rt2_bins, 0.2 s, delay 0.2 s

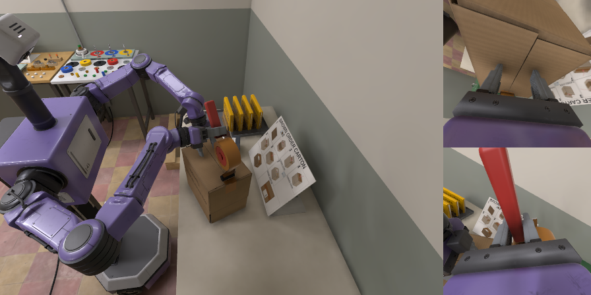R 622 -37 454, 94 30 -14, 32 -77 55, 26. L 574 29 285, 21 -38 -90, 87 49 0, 60. Base. Camera 552 -606 961, 9 69 -72, 99 -12 1

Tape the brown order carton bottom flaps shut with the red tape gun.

0 121 142 127 125 126 128 255 128 128 128 128 128 128 92 128 128 128
